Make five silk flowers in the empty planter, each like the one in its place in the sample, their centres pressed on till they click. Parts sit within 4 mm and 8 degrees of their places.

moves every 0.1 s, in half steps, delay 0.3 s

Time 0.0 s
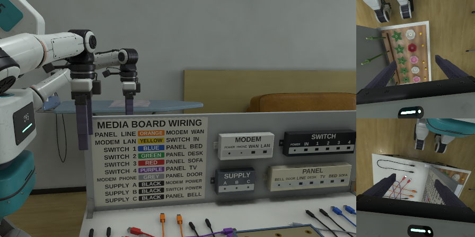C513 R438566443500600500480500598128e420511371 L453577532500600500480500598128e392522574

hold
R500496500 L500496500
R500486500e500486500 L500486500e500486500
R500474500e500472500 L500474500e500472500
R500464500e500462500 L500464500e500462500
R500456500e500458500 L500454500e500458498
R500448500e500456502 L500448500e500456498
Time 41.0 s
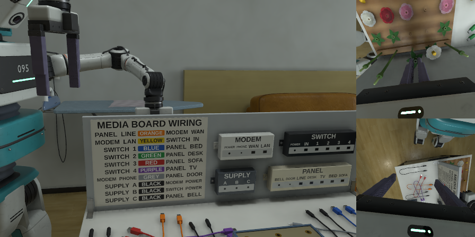C513 R434527416500600500513500599128e393472353 L481596492503599485598500517013e439512563

L500520500
L500518498
L500516500
L500510500
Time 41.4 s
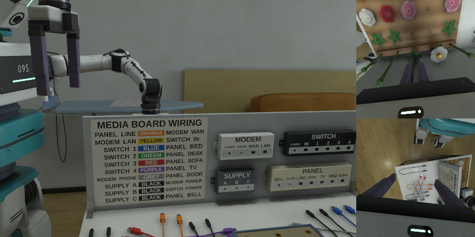C513 R434527416500600500513500599128e393472353 L479602492503599485598500517013e439515563

hold
hold
L500508502
L500516502
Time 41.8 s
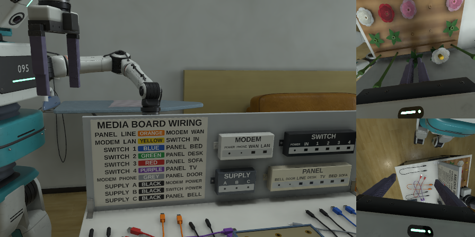C513 R434527416500600500513500599128e393472353 L479604491503599485598500517013e439516563

L500520502
L500516500500500500511
L500508500
hold
hold
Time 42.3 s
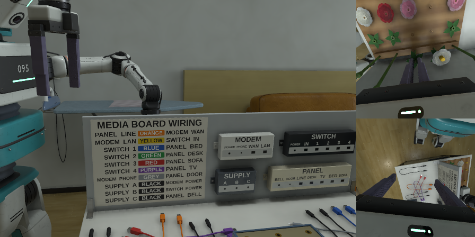C513 R434527416500600500513500599128e393472353 L479607492503599485598500517013e440518563

hold
hold
L500496500
L500478500
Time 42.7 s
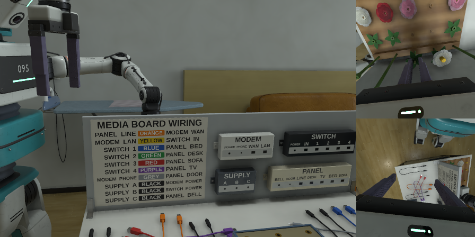C513 R434527416500600500513500599128e393472353 L479608492502599485598500517024e440518563

L499462504
L494478529e482484527
L488506558500500500540e470498543
L487534577500500500540e463514550
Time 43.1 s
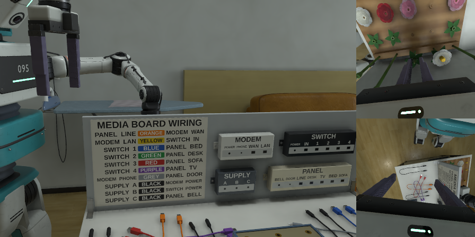C513 R434527416500600500513500599128e393472353 L479606492502599485598500517024e439518563

L484554583500502500540e459524551
L484560585500502500540e456522545
L484560583500500500522e459518540
L487550575500500500500e463516534
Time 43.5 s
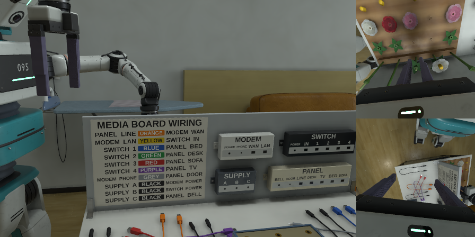C513 R434527416500600500513500599128e393471353 L477607503503599485598500518028e433517571

L487544565
L491534548
L496522531
L496512517
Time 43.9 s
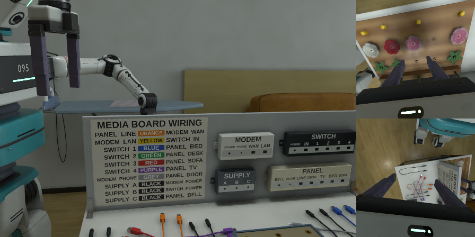C513 R434526416500600500513500599128e393472353 L473619521503599485599500517072e424522581

hold
hold
hold
L501500504
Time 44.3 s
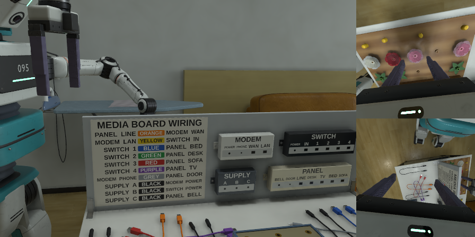C513 R434527416500600500513500599128e393472353 L472625529502599485599500517072e421524584

L499502508
L497516507
L498530502
L500536500
L500530500
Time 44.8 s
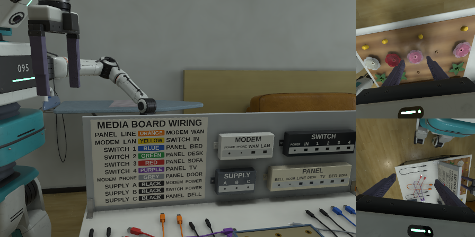C513 R434527416500600500513500599128e393472353 L472625529503599485599500517072e420524584

L500516500
L500504500
hold
L500500500500500500481
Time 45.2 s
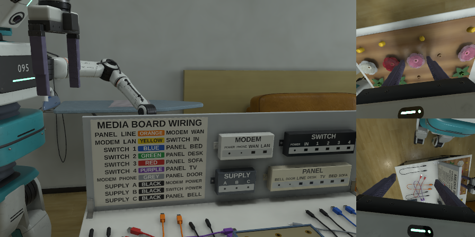C513 R434527416500600500513500599128e393472353 L471632530502599485599500517072e422526582

hold
L500502500
hold
hold
L500500500
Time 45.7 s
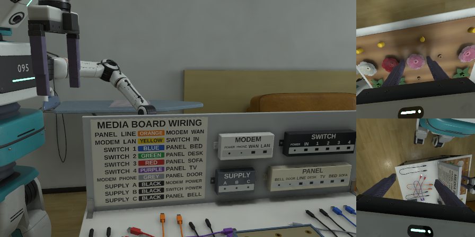C513 R434527416500600500513500599128e393472353 L472632530502599485599500517072e422527582

hold
hold
hold
hold
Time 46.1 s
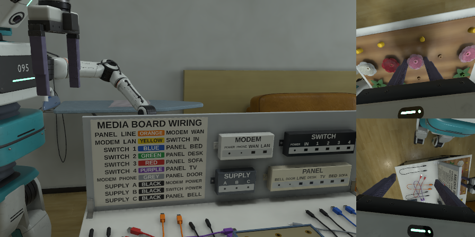C513 R434527416500600500513500599128e393472353 L472633530502599485599500517053e422527582

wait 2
L500480500
L500456498
L503438493
L508432485e497474505
L514430472e511474494
L520434455e522474483
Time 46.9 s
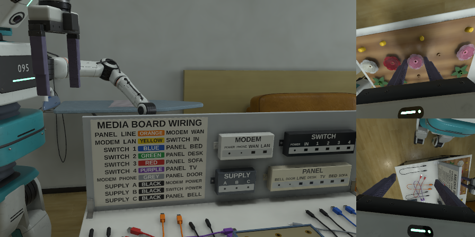C513 R434527416500600500513500599128e393472353 L472628530503599485599500517053e420525584

L527440437
L533446422
L536450416500498500500
L538454418
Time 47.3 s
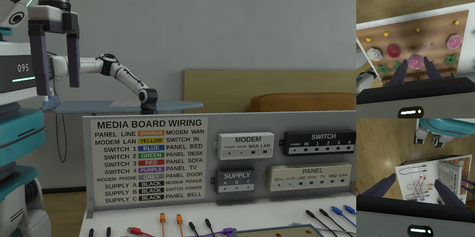C513 R434527416500600500513500599128e393472353 L474613523503599485599500517053e422520582

L534460426
L527466435e537480448
L521474450
L515482467
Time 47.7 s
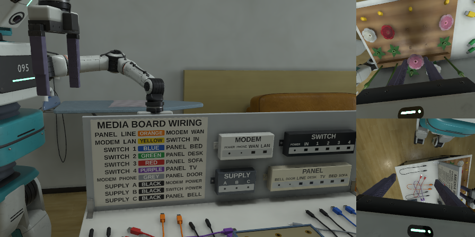C513 R434527416500600500513500599128e393472353 L482601505503599485598500517053e433516571

L508492485
hold
hold
hold
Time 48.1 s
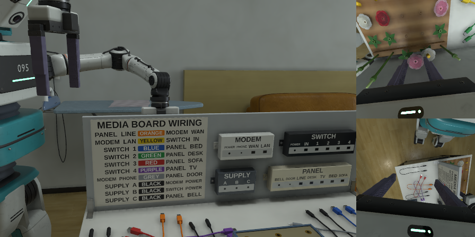C513 R434527416500600500513500599128e393472353 L487595494503599485598500517053e440513562

hold
L479502495
L458504490
L454510491
L460518492
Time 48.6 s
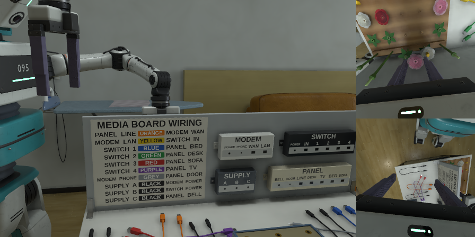C513 R434527416500600500513500599128e393472353 L487595494503599485598500518053e440513562

L477528493
L493534497
L500532500
L500526500
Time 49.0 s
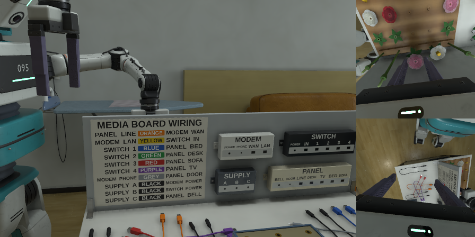C513 R434526416500600500513500599128e393472353 L478598491503599485598499518053e438513564

L500520500
L500518500e502502498
L500512500e502500498
Le500498500
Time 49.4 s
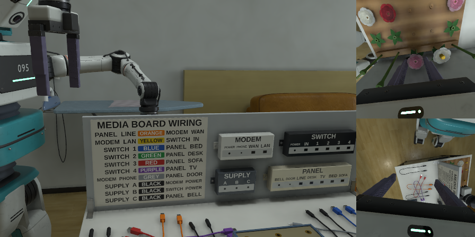C513 R434527416500600500513500599128e393472353 L477605491503599485598500517053e439516564

hold
hold
L500500500500500500514
hold
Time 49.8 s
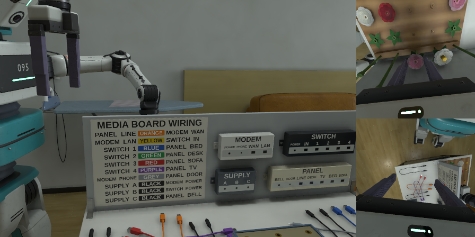C513 R434527416500600500513500599128e393471353 L477607491503599485598500517053e439517563

hold
hold
L500496500
L500478502
L501462508
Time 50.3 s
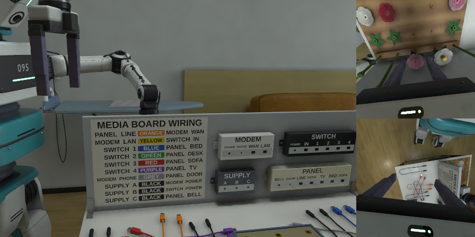C513 R434527416500600500513500599128e393471353 L477607491503599485598500517067e439517563

L500482538
L499512573500500500461
L495534592
L498542595e455512551
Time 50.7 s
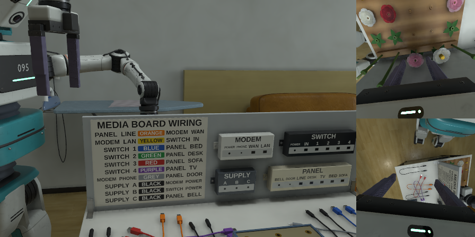C513 R434527416500600500513500599128e393471353 L477602492503599485598500518067e438515564

L498546595
L498546595
L498548595
L498546593
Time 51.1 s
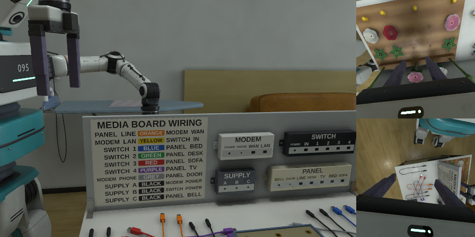C513 R434527416500600500513500599128e393472353 L477608511503599485598500517054e429518576

L498542585
L497536573e474506518
L498526555
L499516536
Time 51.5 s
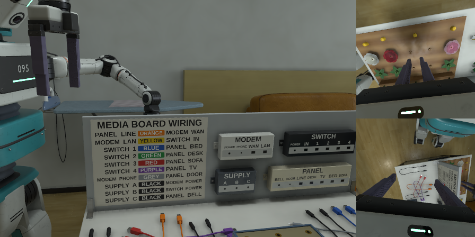C513 R434526416500600500513500599128e393472353 L477618532503599485598500517028e420522584

L501508518
hold
hold
hold
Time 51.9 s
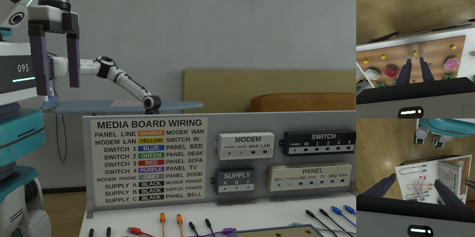C513 R434527416500600500513500599128e393472353 L476624544503599485598500517028e416524587

L499500506
L498504510
L497518507
L498532502
L500536500
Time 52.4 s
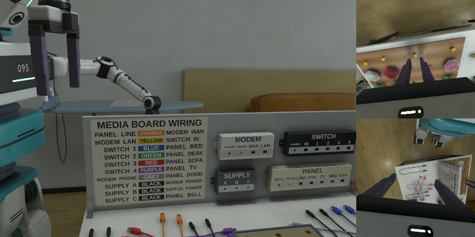C513 R434527416500600500513500599128e393472353 L476625546503599485598500517028e415524587

L500530500
L500518500
hold
hold
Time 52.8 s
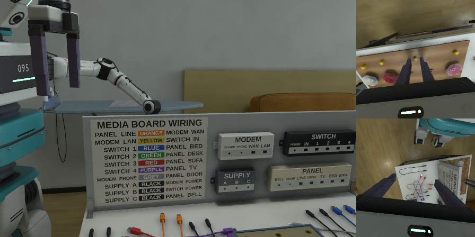C513 R434527416500600500513500599128e393472353 L476631547503599485598500517028e416526586

L500498500500500500472
hold
hold
hold
hold
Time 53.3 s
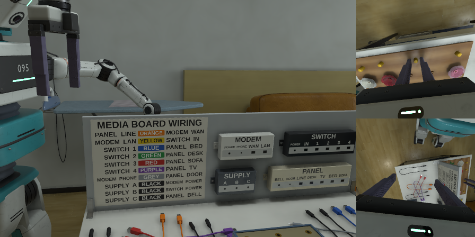C513 R434527416500600500513500599128e393472353 L476633547503599485598500517028e417527586

hold
L500496500
L500478500
L502456498
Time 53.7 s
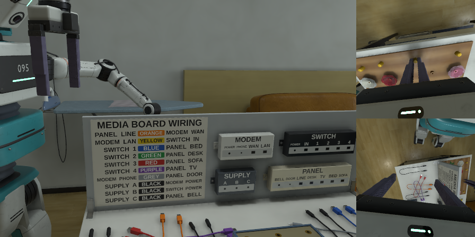C513 R434527416500600500513500599128e393472353 L476633547503599485598500517013e417527586

L501438490
L499430480e493474507
L500432460
L501438439
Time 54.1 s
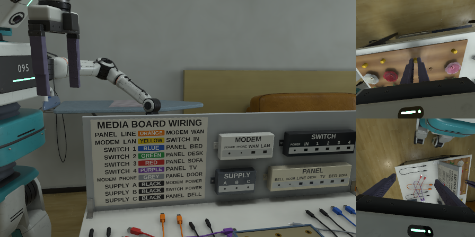C513 R434527416500600500513500599128e393472353 L476626546503599485598499518013e415525587

L504448419500500502500
L504458404
L503462398e549482462
L503464398e554478454
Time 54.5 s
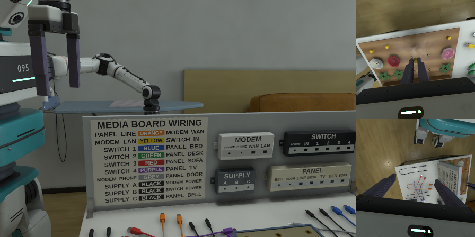C513 R434527416500600500513500599128e393472353 L476611536503599485598500518013e415520587

L505464398
L503466398
L503468409
L502472421
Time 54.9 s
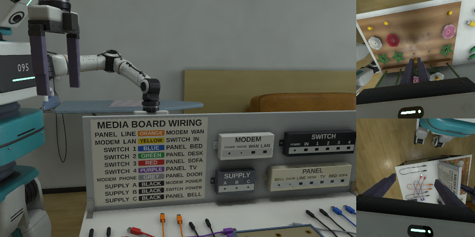C513 R434526416500600500513500599128e393471353 L477603513502599486598500518013e426516579

L501480441e525484464
L502486461
L501494482
hold
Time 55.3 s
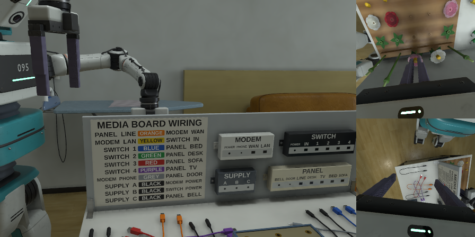C513 R434527416500600500513500599128e393471353 L477596494502599485598500518013e436513567

L500500500
hold
L500502500
L500514500
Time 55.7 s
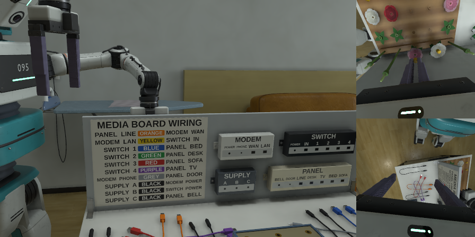C513 R434527416500600500513500599128e393471353 L478595490502599485598500518013e439512563

L500528500
L500530500
L500526502
L500522502
L500516500
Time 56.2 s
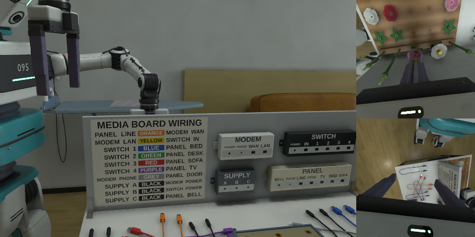C513 R434527416500600500513500599128e393471353 L477598490502599485598500518013e439513563

L500508500
hold
hold
L505502505
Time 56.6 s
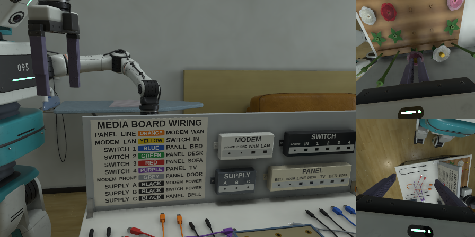C513 R434527416500600500513500599128e393471353 L477603490502599485598500518013e439515563

L507504509
L505508505
L500512502
L498516500
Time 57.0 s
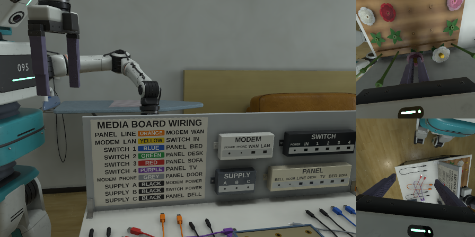C513 R434527416500600500513500599128e393471353 L478603491502599485598500518013e439516563

L498520502
L498522502
hold
hold
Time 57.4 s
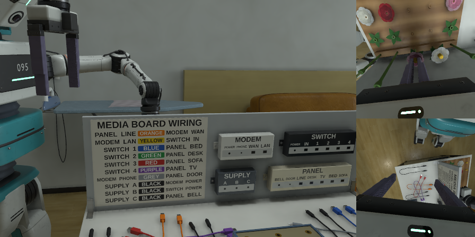C513 R433526416500600500513500599128e393471353 L479604491503599485598500518013e439516563

L497510505502500502509
L497500505
L498490502
L498484498
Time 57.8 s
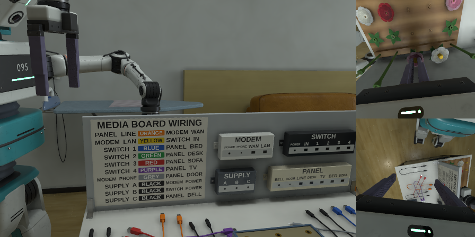C513 R433527416500600500513500599128e393471353 L479604491503599485598500518013e439517563

L500486498
hold
hold
hold
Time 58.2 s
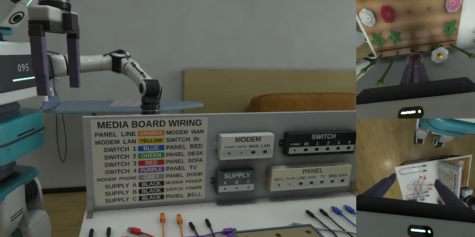C513 R434526416500600500513500599128e393471353 L478602492503599486598500518013e439516563

hold
hold
L500506500e498496502
L500510500e500500500
L500510500
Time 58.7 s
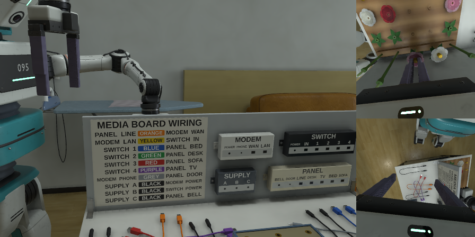C513 R434526416500600500513500599128e393471353 L479601492502599486598500518013e439515563

L500508500
hold
L500502500500500500513
hold
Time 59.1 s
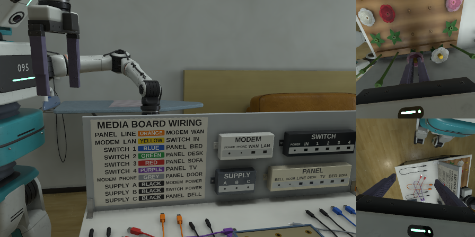C513 R434527416500600500513500599128e393471353 L479603492502599486598500518013e439516563

hold
hold
L500498500
L500478502
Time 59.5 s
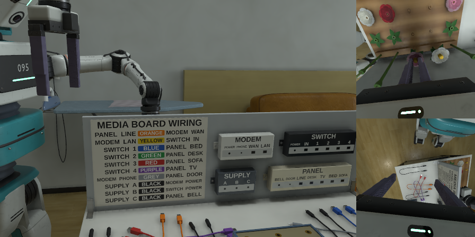C513 R434526416500600500513500599128e393471353 L479604491503599486598500518026e439516563

L503460508
L523464535500498500500
L544478564500496500500e481492525
L558498578498494500500e483498523
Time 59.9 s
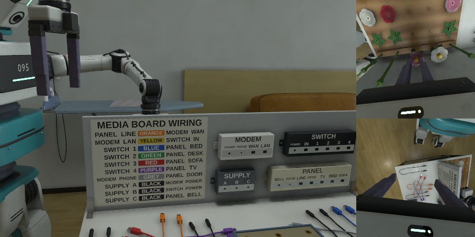C513 R434527416500600500513500599128e393471353 L479600492503599486598500518026e439515563

L564514577500494500500
L570536562500494500500
L575554544500494500500
L574570521502496500500
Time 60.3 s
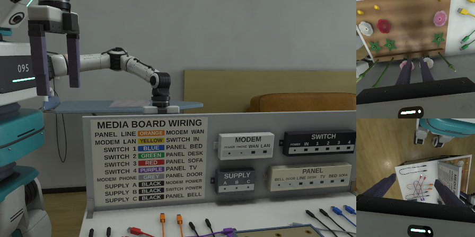C513 R434526416500600500513500599128e393472353 L489597506503599485598500521026e436514568

L570576506502496498500
L563574499502494498500
L555564500
L540548498
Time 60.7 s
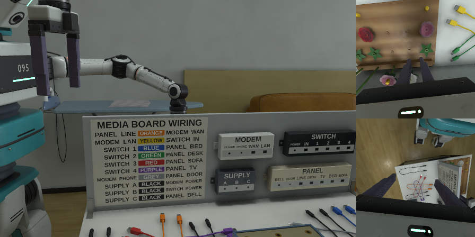C513 R434526416500600500513500599128e393472353 L503608514502599485597501524026e440521562

L528532496499498496500
L514516498
L504506499
hold
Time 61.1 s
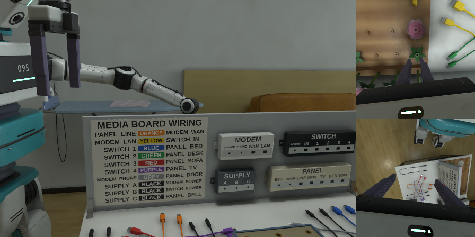C513 R434527416500600500513500599128e393472353 L515622514503599485596501527026e446531549

hold
L499500506
L498502510
L499516508e500502498
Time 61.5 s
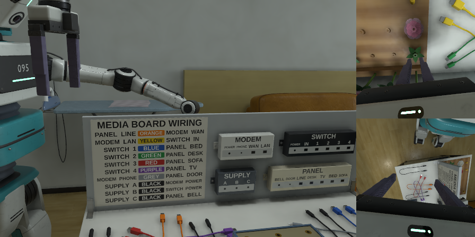C513 R434527416500600500513500599128e393472353 L516624514504599485596500527026e446533547

L500532502
L502536498
L500532500
L500518500
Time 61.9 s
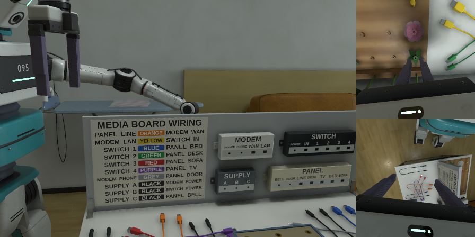C513 R434526416500600500513500599128e393472353 L516626516504599485596500527026e446533548

L500504500
hold
L500500500500500500486
hold
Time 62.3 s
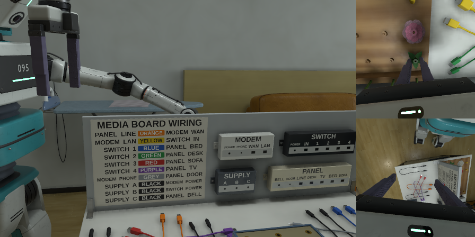C513 R434527416500600500513500599128e393472353 L516631516504599485596500527026e446537545

hold
hold
hold
L500500500500500500493
hold
